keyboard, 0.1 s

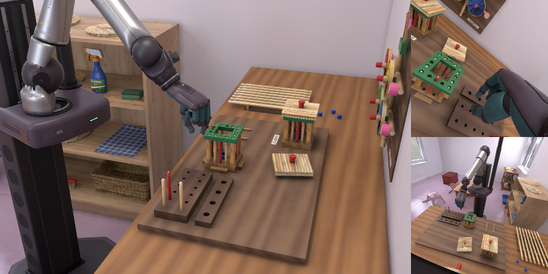R -24 514 1068, 6 100 -2, 94 -6 -33, 6, tips 15 32 124, 15 62 126, 6 43 73, -10 40 66, -22 40 59. Base. Camera 684, 0 45 89, 100 0 0

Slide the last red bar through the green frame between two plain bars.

> a9 s20 e1 l1
